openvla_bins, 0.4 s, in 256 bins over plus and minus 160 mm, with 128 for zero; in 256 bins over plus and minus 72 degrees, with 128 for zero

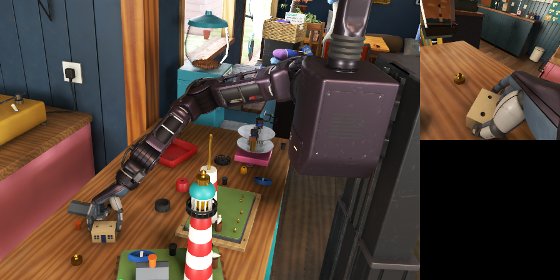R -263 218 946, 0 100 -4, -99 -1 -10, 35, tips 13 7 105, 13 72 106, 6 36 62, -8 33 55, -18 33 50. Base. Camera 652, 5 -90 -44

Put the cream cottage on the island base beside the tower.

129 116 123 128 127 127 60 128 135 126 129 121 126 128 128 126 128 128 127 129 128 127 128 128 128
